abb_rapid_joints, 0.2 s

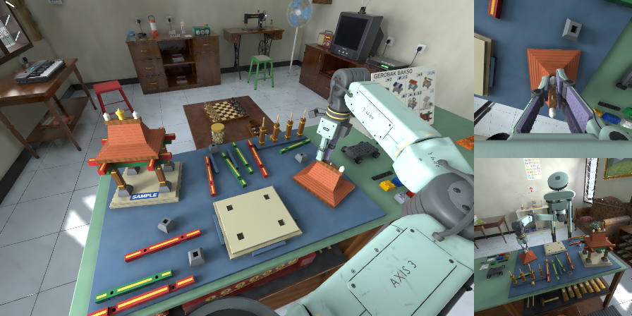R joints 70 101 -85 74 -80 98 -33, 737 -323 130, 0 0 -100, 61 -79 0, 11. Torso joints 610. Base. Camera 240 -5 567, 75 -4 -66, -6 -100 0
MoveAbsJ [70.1,101.3,-85.1,73.8,-80.3,97.6,-32.7], vmax, fine, tool0;
g_MoveTo 10.9;
Set_torso [609.8];
Set_base [0.0,0.0,0.0];

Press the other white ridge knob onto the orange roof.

MoveAbsJ [70.1,101.2,-85.2,73.9,-80.4,97.5,-32.7], vmax, fine, tool0;
g_MoveTo 51.1;
Set_base [-0.2,-0.1,0.0];
